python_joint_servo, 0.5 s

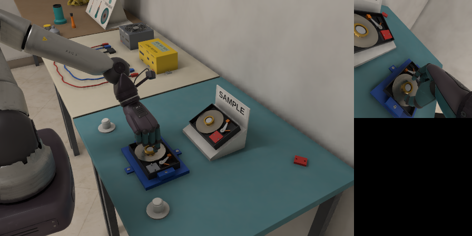R joints -95 66 -68 115 33 49 83, 384 158 55, 0 1 -100, 34 -94 -1, 29, tips 15 16 125, 15 77 125, 6 44 74, -10 40 66, -21 39 60. Torso joints 676. Base. Camera 187 -552 668, 31 76 -58, 92 -38 -1
arm.servo_j([-1.661, 1.158, -1.190, 2.014, 0.584, 0.849, 1.457])
arm.gripper.move(0.029)
arm.move_thumb(0.015, 0.016, 0.125)
arm.move_index(0.015, 0.077, 0.125)
arm.move_middle(0.006, 0.044, 0.074)
arm.move_ring(-0.010, 0.040, 0.066)
arm.move_little(-0.021, 0.039, 0.060)
torso.move(0.676)
base.move(0.000, 0.000, 0.000)

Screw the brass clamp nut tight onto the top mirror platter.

arm.servo_j([-1.316, 0.646, -0.759, 2.383, 0.209, -0.203, 0.627])
arm.gripper.move(0.016)
arm.move_thumb(0.015, 0.022, 0.124)
arm.move_index(0.015, 0.071, 0.125)
arm.move_middle(0.007, 0.043, 0.074)
arm.move_ring(-0.009, 0.040, 0.066)
arm.move_little(-0.022, 0.039, 0.059)
